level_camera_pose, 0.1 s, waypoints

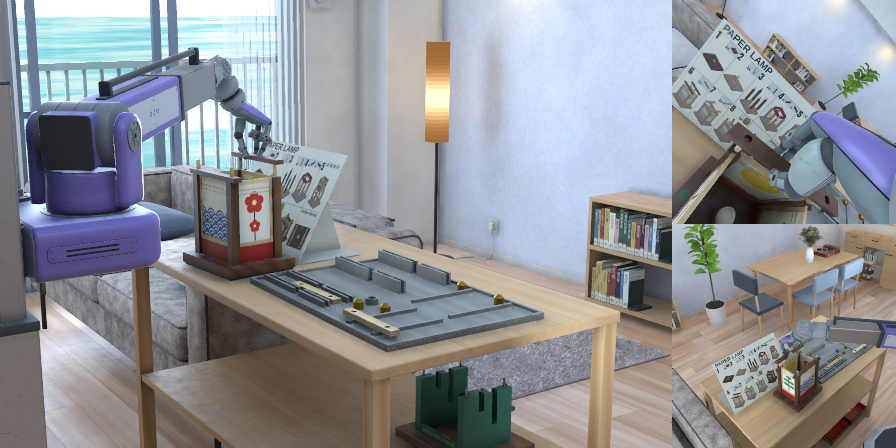R -208 340 2459, 1 100 -3, 80 1 60, 18, tips 15 29 122, 24 62 123, 6 63 123, -8 29 68, -17 30 61. Base. Camera 1399, 0 21 98, 100 1 0
R448585865501600497580501560018t500500500i500500500m500500500r500500500l500500500 B500500500

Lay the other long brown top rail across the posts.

R448590865501600498579500561003t500508498i500497499m499496498r500500498l501500501 B500499500
